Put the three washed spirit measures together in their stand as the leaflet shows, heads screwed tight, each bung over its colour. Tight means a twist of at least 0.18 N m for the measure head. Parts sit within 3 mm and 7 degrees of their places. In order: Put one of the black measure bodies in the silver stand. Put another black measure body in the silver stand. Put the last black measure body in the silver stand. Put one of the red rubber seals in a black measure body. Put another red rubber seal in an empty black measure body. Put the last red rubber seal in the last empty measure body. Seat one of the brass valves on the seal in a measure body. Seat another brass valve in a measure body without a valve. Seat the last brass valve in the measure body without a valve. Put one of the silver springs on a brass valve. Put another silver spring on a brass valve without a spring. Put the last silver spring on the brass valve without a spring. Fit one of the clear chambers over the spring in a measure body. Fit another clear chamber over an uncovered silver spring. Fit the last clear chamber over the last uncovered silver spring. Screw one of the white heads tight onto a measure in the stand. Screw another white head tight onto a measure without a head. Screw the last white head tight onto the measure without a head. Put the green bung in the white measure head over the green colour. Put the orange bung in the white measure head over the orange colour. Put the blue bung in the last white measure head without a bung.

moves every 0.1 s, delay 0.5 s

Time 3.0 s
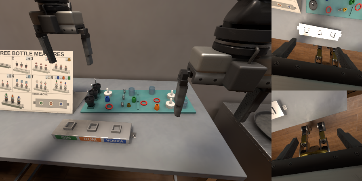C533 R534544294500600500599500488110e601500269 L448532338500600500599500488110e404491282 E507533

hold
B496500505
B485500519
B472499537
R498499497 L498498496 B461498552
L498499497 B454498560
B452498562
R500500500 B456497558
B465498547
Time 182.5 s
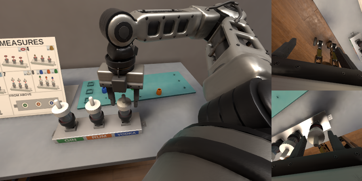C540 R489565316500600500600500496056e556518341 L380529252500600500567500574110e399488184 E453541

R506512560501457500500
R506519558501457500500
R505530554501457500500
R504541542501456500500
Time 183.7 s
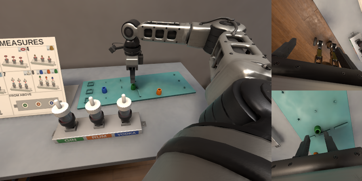C540 R494587368500600499489501599039e560529341 L380529252500600500567500574110e399488184 E453541

R501515498
R501516499
R501514500
R500508500
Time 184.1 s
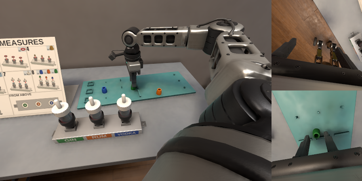C540 R494590368501600500479500598039e560528341 L380529252500600500567500574110e399488184 E453541

hold
R500500500
hold
R500500500500500500481
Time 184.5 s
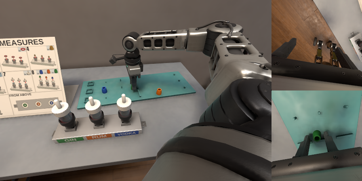C540 R494595368501600500479500598039e560530341 L380529252500600500567500574110e399488184 E453541

hold
hold
hold
R500498500
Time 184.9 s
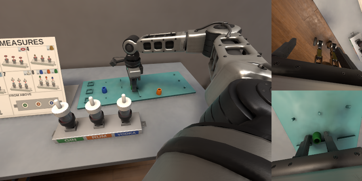C540 R494597368501600500479500598039e560530341 L380529252500600500567500574110e399488184 E453541

R499486499
R496472496
R485463484
R474460470
R465464461
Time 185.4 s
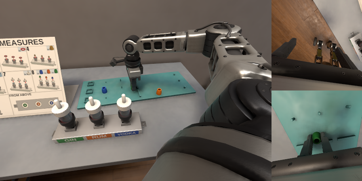C540 R494597367501600500479500598023e560530341 L380529252500600500567500574110e399488184 E453541

R461470456e470483507
R459474454e464481506
R459474454e460481504
R459473454
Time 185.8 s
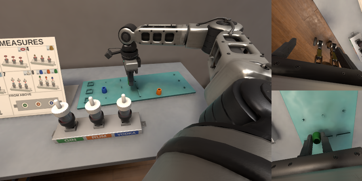C540 R486580358500600500479500598023e557527342 L380529252500600500567500574110e399488184 E453541

R459473455
R459474455
R460474455e452479489
R462477457e455479485
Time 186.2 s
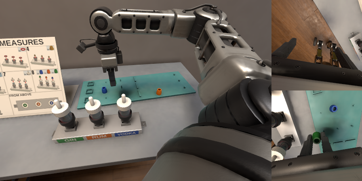C540 R468568338501600500479500598023e542519345 L380529252500600500567500574110e399488184 E453541

R466483463
R477498475
R489511488
R497512496
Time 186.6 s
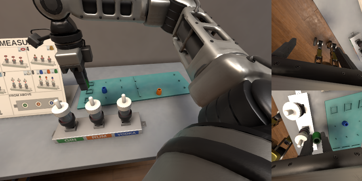C540 R450556318501600500479500598023e520511342 L380529252500600500567500574110e399488184 E453541

hold
hold
hold
R499502501
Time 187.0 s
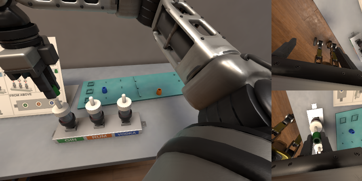C540 R442555309501600500479500598023e507507337 L380529252500600500567500574110e399488184 E453541

R498505502
R498508502
R499510501
R500513500
R501515500
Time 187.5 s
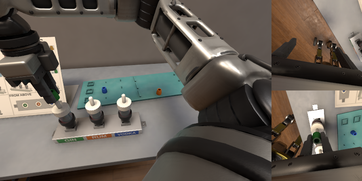C540 R442557308501600500479500598023e507508337 L380529252500600500567500574110e399488184 E453541

R500514500
R500511500500500501514
R500506499
R500501500500500500500
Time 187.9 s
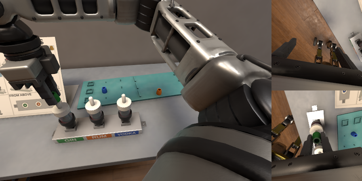C540 R441561309501600500479500598023e507510338 L380529252500600500567500574110e399488184 E453541

hold
R500500500
hold
hold
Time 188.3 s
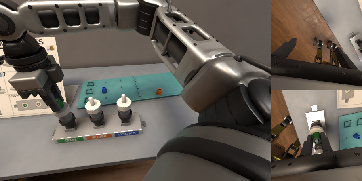C540 R441566309500600500479500598038e507513339 L380529252500600500567500574110e399488184 E453541

R500487500e501492498
R502472502e504485497
R511461506e513482499
R522459513e523484502
R536474521e538494508
R547495527e550507513
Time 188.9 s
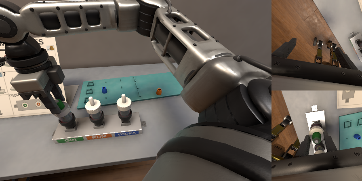C540 R441566309500600500479500598037e507511338 L380529252500600500567500574110e399488184 E453541

R552512531e556517513
R553521531e558522509
R553524530e558523503
R552523530e558523497
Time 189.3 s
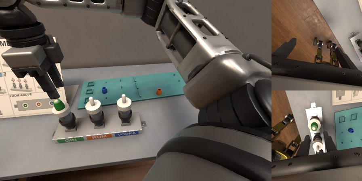C540 R451549315500600500479500598037e518506340 L380529252500600500567500574110e399488184 E453541

R552523530e556523491
R552524530
R551524530
R551523530
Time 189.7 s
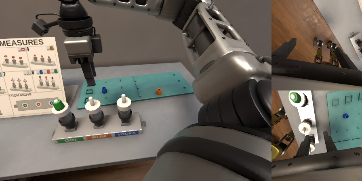C540 R471555326499600500479500598037e543515343 L380529252500600500567500574110e399488184 E453541

R552523530
R551524530
R547529528
R540534524
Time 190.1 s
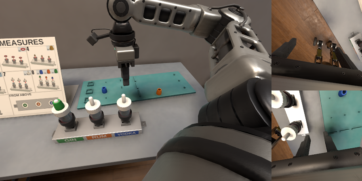C540 R494566340500600500479500598037e568525338 L380529252500600500567500574110e399488184 E453541

R525533515
R510527506
R502516501
hold
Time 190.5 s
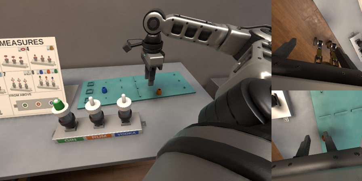C540 R519578354500600499479501598037e584533326 L380529252500600500567500574110e399488184 E453541

R500500500
hold
R500501500
R499507500
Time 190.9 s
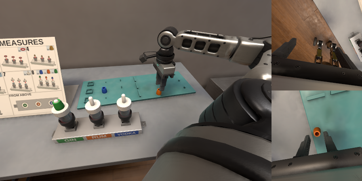C540 R526590358500600499478501598037e588534322 L380529252500600500567500574110e399488184 E453541

R499513500
R500515500
R501513500
R500508500
hold
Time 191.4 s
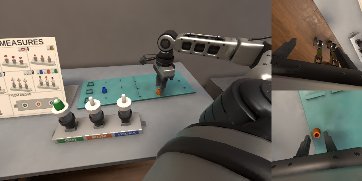C540 R526591359500600500479500598037e588534323 L380529252500600500567500574110e399488184 E453541

R500500500
hold
R500500500500500500483
R500500500
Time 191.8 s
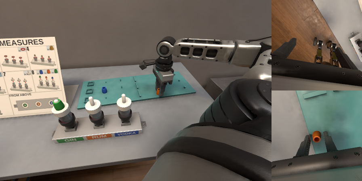C540 R526596358500600500479500598037e588534323 L380529252500600500567500574110e399488184 E453541

hold
hold
R500497500
R499486499
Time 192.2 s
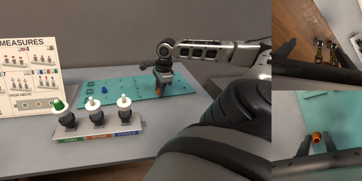C540 R526597359500600500479500598023e588534323 L380529252500600500567500574110e399488184 E453541

R496472498
R488459491
R476452482
R464458472
R455468466
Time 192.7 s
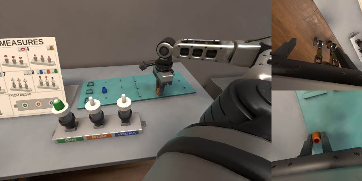C540 R525594358500600500479500598023e588534323 L380529252500600500567500574110e399488184 E453541

R451474463e463484527
R450476462e459478526
R450476462
R450476462
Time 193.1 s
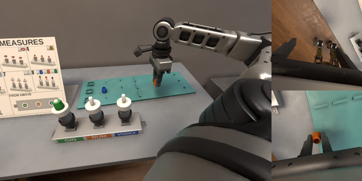C540 R516575351500600500479500598023e583532328 L380529252500600500567500574110e399488184 E453541

R450477461
R450477462e442472509
R453479465e444473502
R459485469e451479498
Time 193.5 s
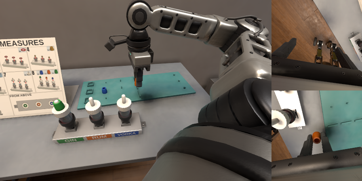C540 R494564334500600501479500598023e565523339 L380529252500600500567500574110e399488184 E453541

R472500478e467491498
R486513489e484501500
R495512497
hold
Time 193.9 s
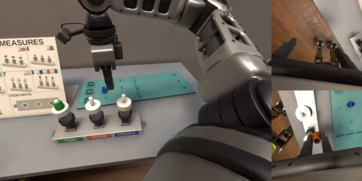C540 R471553316501600500479500598023e539511343 L380529252500600500567500574110e399488184 E453541

hold
R500500500
R500501500
R500503500
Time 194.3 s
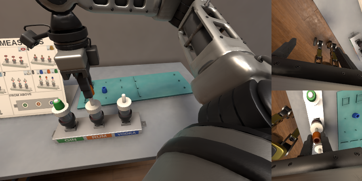C540 R465556312501600500479500598023e529510343 L380529252500600500567500574110e399488184 E453541

R500506500
R500508500
R500510500
R500513500
R500515500
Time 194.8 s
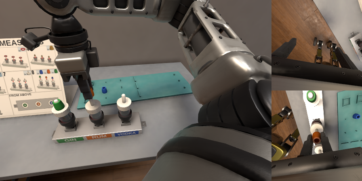C540 R465557312500600500479500598023e530510343 L380529252500600500567500574110e399488184 E453541

R500514500
R500511500500500500514
R500506500
hold
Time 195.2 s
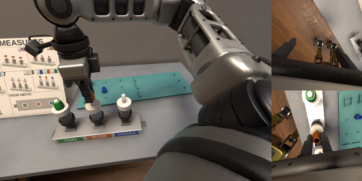C540 R465561312500600500479500598023e529512343 L380529252500600500567500574110e399488184 E453541

hold
hold
hold
R499486501500499500500
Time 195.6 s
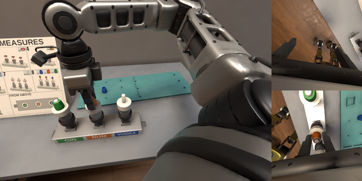C540 R465566312500600500479500598037e529514344 L380529252500600500567500574110e399488184 E453541

R499472503500496500500
R498463512500491500500e503485496
R497464524500487500500
R495485539500485500500
R494510551500485500500
R493527556500485500500
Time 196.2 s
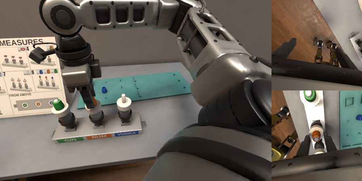C540 R465560312500600500476500597037e529512343 L380529252500600500567500574110e399488184 E453541

R494535556501484500500
R494539554501484500500
R494541552501485500500e494517503
R494548544501485500500e494517502
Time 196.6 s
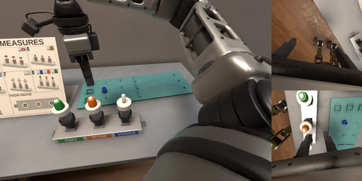C540 R463553328500600499456501590037e532512344 L380529252500600500567500574110e399488184 E453541

R496553533501484501500e494518502
R498546519501486501500e495519502
R499534508501490500500e497515501
R499519502501494500500e500507500
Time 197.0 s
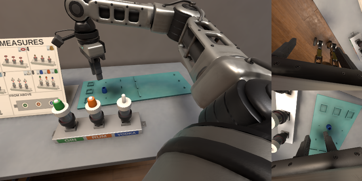C540 R460569352501600499436501577037e531521345 L380529252500600500567500574110e399488184 E453541

hold
hold
hold
R501508500
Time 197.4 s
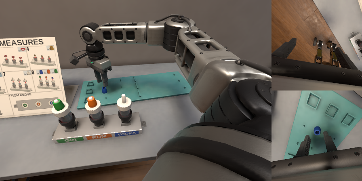C540 R459588361501600499422501562037e529528346 L380529252500600500568500574110e399488184 E453541

R501516499
R501518499
R500514500
R500508500
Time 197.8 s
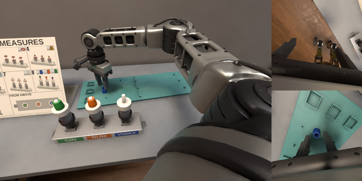C540 R459590361500600500421500561037e529529346 L380529252500600500567500574110e399488184 E453541

R500503500
hold
hold
R500500500500500500483
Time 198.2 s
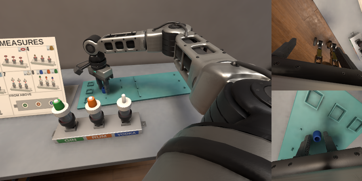C540 R459597361500600500421500561037e528531346 L380529252500600500567500574110e399488184 E453541

hold
hold
hold
R500497500
R500485499
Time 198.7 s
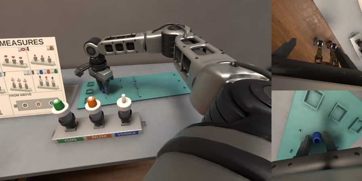C540 R459597361500600500421500561037e528532346 L380529252500600500567500574110e399488184 E453541

R502471497
R507457489
R513448478e517479499
R521451466e523480498
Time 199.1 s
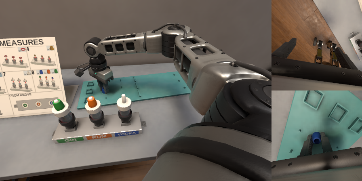C540 R459596361500600500421500561024e528532346 L380529252500600500567500574110e399488184 E453541

R527458457e527485497
R530464453e528486495
R531465452
R531466451
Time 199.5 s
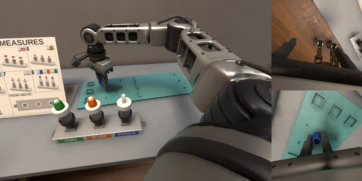C540 R462579356500600500421500561024e533525346 L380529252500600500567500574110e399488184 E453541

R530467451
R528476456
R524488463
R515505476
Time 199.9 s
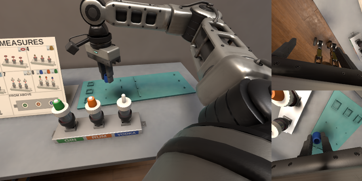C540 R474561337500600501421499561024e545518344 L380529252500600500567500574110e399488184 E453541

R507517488
R502515496
R501506499
hold
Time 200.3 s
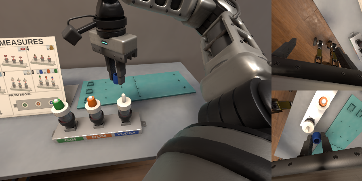C540 R487551318500600501421499561024e552515342 L380529252500600500567500574110e399488184 E453541

hold
R499502500
R499506500
R500509500
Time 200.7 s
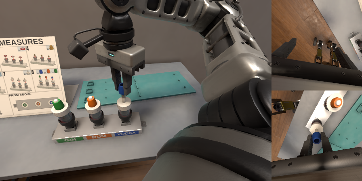C540 R488556315500600500421500561024e553517342 L380529252500600500567500574110e399488184 E453541

R500510500e503501500
R500513500e503501500
R500515500
R500514500
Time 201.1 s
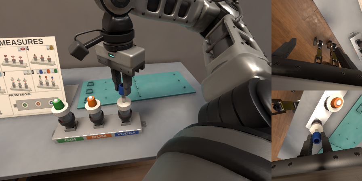C540 R488557315500600500421500561024e553517342 L380529252500600500567500574110e399488184 E453541

R500511500500500500513
hold
hold
R500500500
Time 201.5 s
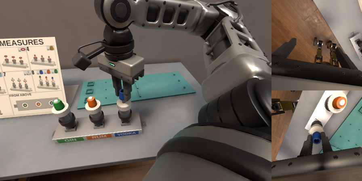C540 R488564315501600500421500561024e554519342 L380529252500600500567500574110e399488184 E453541

hold
hold
R500488500
R500473500
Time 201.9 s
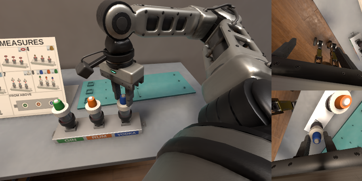C540 R488566315501600500421500561037e554520342 L380529252500600500567500574110e399488184 E453541

R501457497
R503447492500500500533
R509451477e494475495
R514462464e494473493
R514475466
R511486474
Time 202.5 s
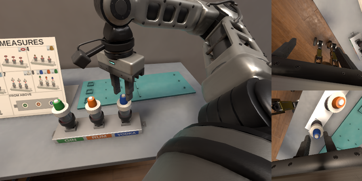C540 R489552314500600500421500561037e553517342 L380529252500600500567500574110e399488184 E453541

R506495486
hold
hold
hold
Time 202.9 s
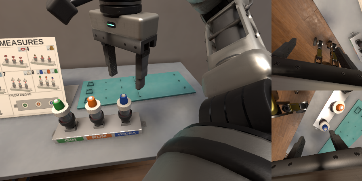C540 R494537301500600501421500561070e550506340 L380529252500600500567500574110e399488184 E453541

hold
hold
hold
hold
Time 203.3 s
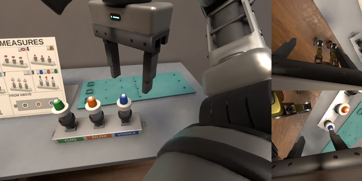C540 R495536299500600500421500561070e550505339 L380529252500600500567500574110e399488184 E453541

hold
hold
hold
hold
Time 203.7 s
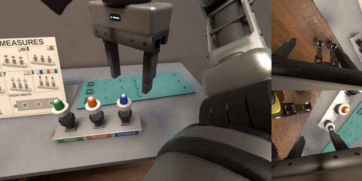C540 R495536299500600500421500561070e550505339 L380529252500600500567500574110e399488184 E453541

hold
hold
hold
hold
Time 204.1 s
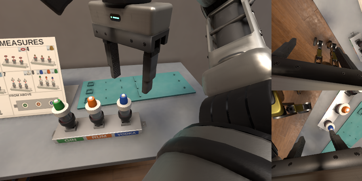C540 R495536299500600500421500561070e550505339 L380529252500600500567500574110e399488184 E453541

done
